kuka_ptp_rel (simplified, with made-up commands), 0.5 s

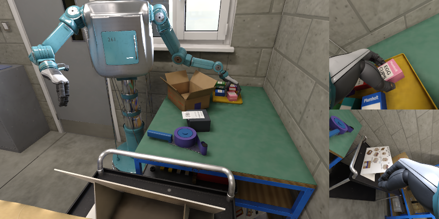R joints 45 36 -41 93 49 -53 -14, 584 -182 1092, 35 -3 -94, 66 71 22, 0, tips 15 41 124, 22 51 125, 5 50 125. L joints -14 22 68 66 29 -42 14, 120 733 855, 25 -3 -97, -11 -99 0, 62, tips 15 -8 124, 21 -86 125, 4 -86 125. Torso joints 473. Base. Camera 1249 176 1409, -87 6 -49, 8 100 -3

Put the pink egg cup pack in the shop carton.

L: PTP_REL {A1 0.01, A2 0.02, A3 -0.01, A4 -0.05, A5 0.01, A6 0.02, A7 -0.01}
L: GRIP(48.4)
L: SET_thumb({thumb_x 0.0, thumb_y -7.2, thumb_z 0.0})
L: SET_index({index_x 0.0, index_y 8.2, index_z 0.0})
L: SET_middle({middle_x 0.0, middle_y 8.5, middle_z 0.0})
